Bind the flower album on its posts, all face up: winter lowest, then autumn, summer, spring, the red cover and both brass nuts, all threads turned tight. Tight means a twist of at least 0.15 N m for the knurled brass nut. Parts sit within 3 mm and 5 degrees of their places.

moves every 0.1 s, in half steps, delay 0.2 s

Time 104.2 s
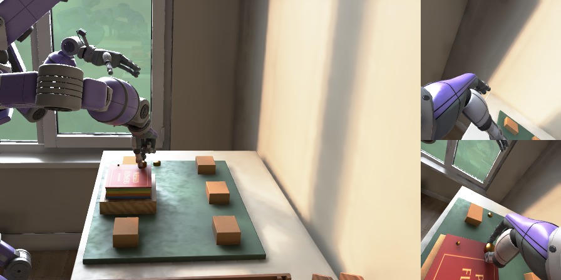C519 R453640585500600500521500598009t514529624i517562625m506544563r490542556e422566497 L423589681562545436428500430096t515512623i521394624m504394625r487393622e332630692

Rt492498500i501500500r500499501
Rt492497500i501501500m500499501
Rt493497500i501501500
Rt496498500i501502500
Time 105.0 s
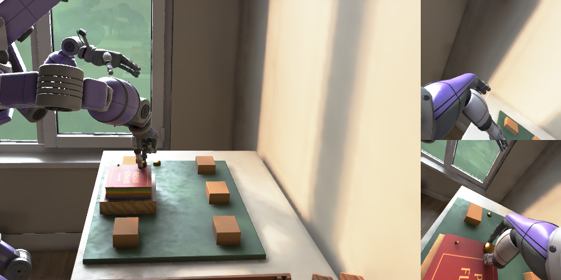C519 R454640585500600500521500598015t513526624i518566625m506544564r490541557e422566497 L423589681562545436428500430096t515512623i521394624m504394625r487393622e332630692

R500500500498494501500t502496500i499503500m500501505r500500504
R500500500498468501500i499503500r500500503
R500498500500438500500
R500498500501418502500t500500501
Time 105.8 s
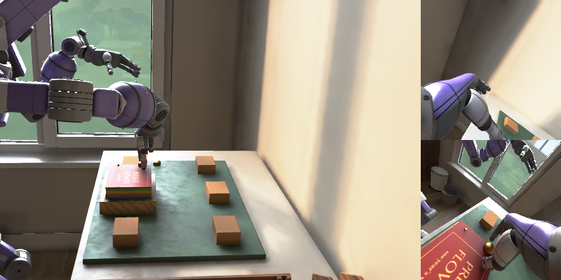C519 R454639584500600499465501594025t515519625i515574625m506544574r490540566e427575503 L423589681562545436428500430096t515512623i521394624m504394625r487393622e332630692

R500496500498390501500
R500496500497392499500
R500496500499392498500
R502496499499392498500e507486585
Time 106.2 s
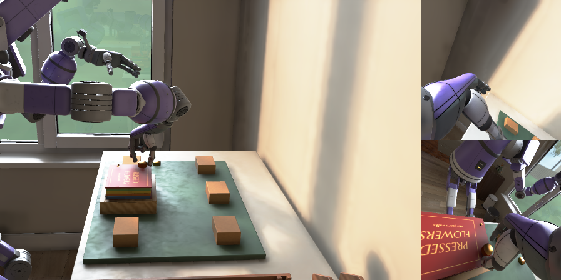C519 R454638585499600501409499541025t515519624i515574625m506544574r490540566e434579522 L424589681562545436428500430096t515512623i521394624m504394625r487393622e332630692

R502496499497392497500e499464575
R503496501497392497500e492442569
R502496499499394496500
R502494499499392498500e490454530
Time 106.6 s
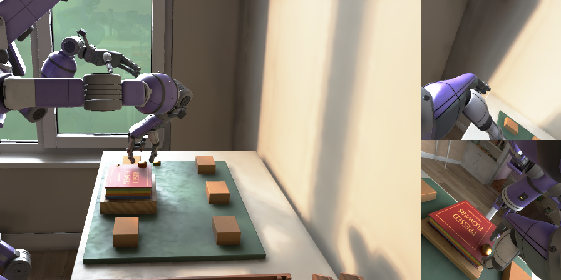C519 R453637585499600501407500463025t515519624i515574625m506544574r490540566e435576540 L424589681562545436428500430096t515512623i521394624m504394625r487393622e332630691

R502496499499394498500e489452517
R500496500499392498500
R499496498500394500500e492462484
R500494500500396500500
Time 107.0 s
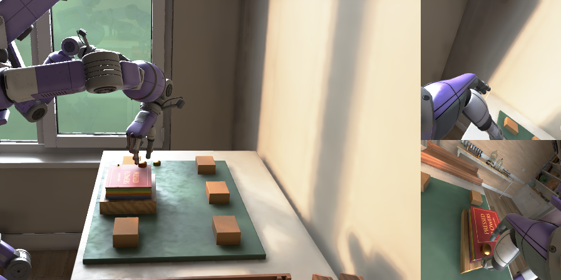C519 R454637585500600500462500408025t515519624i515574625m506544574r490540566e433565547 L424589681562545436428500430096t515512623i521394624m504394625r487393622e332630691

R500494500500396500500
R500494500500394500500
R500496500500394500500
R500496500500392500500
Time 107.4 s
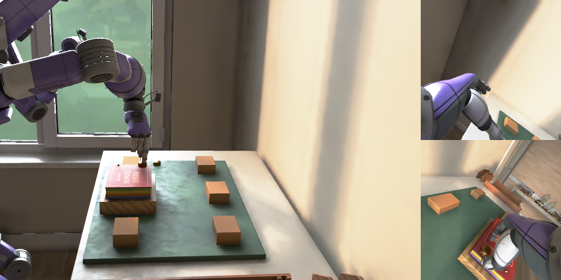C519 R454636585500600500539500408025t515519624i515574625m506544574r490540566e432558541 L423589681562545436428500430096t515512623i521394624m504394625r487393622e332630691

R500496500500394500500
R500496504500410500500e490520414
R502496521500444500500
R507498540500470500500
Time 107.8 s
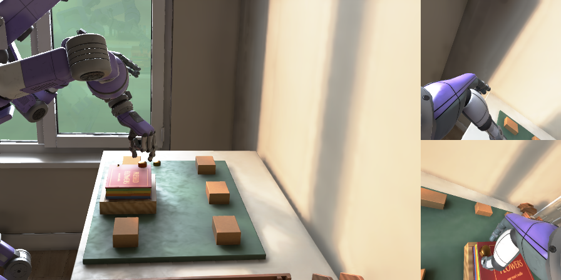C519 R454635585500600500593500464025t515519624i515574625m506544574r490540566e430554526 L423589681562545436428500430096t515512623i521394624m504394625r487393622e332630691

R508498565500474500500
R509500578500470500500
R510498582502468499500
R512496587502466499500
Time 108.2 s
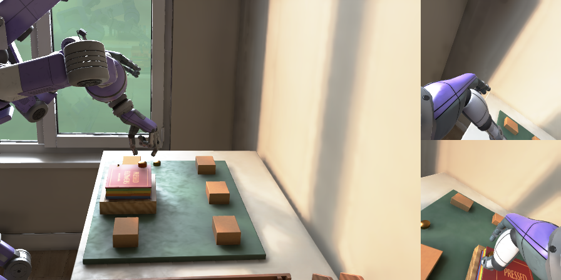C519 R454634593500600499600500497025t515519624i515574625m506544574r490540566e430557524 L423589681562545436428499430096t515512623i521394624m504394625r487393622e332630691

R511498586500466500500
R510498586500466500500
R510500586503464501500e502506551
R509504580503464501500
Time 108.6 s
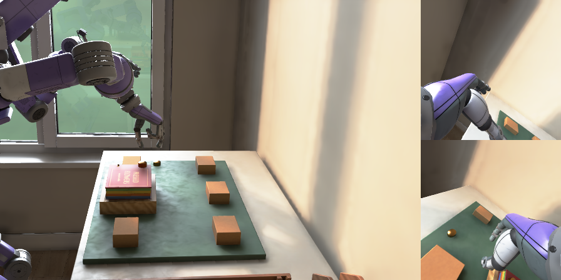C519 R457634611500600499598500522025t515519624i515574625m506544574r490540566e432559535 L423589681562545436428500430096t515512623i521394624m504394625r487393622e332630691

R509512569502466499500
R508530561502470499500
R506554549502482499500
R505568535502492499500
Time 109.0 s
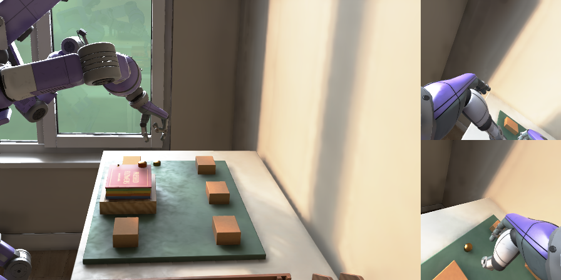C519 R458635629500600499588501547025t515519624i515574625m506544574r490540566e432561546 L423589681562545436428500430096t515512623i521394624m504394625r487393622e332630692

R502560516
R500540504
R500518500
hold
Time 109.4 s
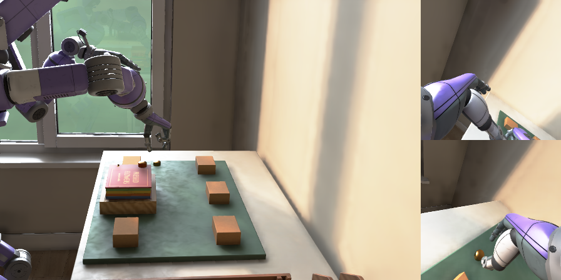C519 R459647637500600500584500554025t515519624i515574625m506544574r490540566e433570553 L424589681562545436428499430096t515512623i521394624m504394625r487393622e332630692

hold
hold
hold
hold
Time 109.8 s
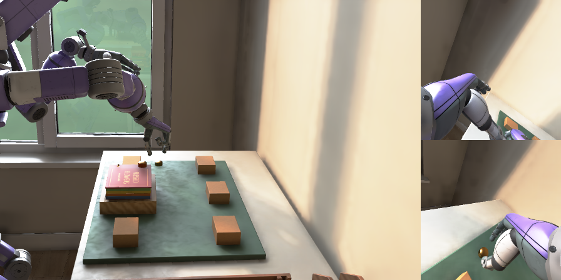C519 R459649637500600500584500554025t515519624i515574625m506544574r490540566e433572553 L423589681562545436428500430096t515512623i521394624m504394625r487393622e332630692

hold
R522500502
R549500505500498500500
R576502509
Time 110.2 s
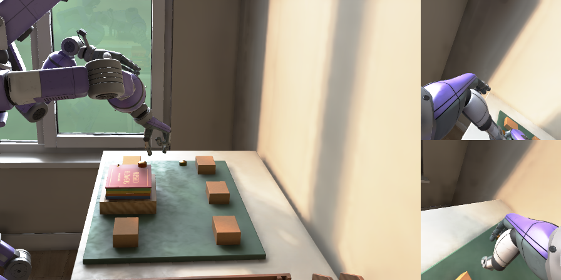C519 R459649637500600500584500554025t515519624i515574625m506544574r490540566e434572553 L423589681562545436428500430096t515512623i521394624m504394625r487393622e332630691

R592500512500498500500
R581500510500498500500
R556500506
R529500504
